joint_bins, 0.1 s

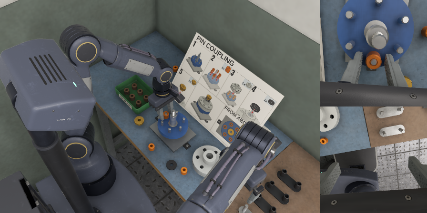R joints -10 -2 5 98 -19 89 17, 351 -230 276, 0 0 -100, 0 -100 0, 110. L joints -25 21 -24 113 -5 48 -80, 406 180 81, 1 -15 -99, -100 -9 0, 35. Torso joints 487. Base. Camera -32 -420 1133, 34 49 -80, 82 -57 0

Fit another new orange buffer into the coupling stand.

128 128 128 128 128 128 128 255 127 126 128 127 127 132 129 82 128 128 128 128
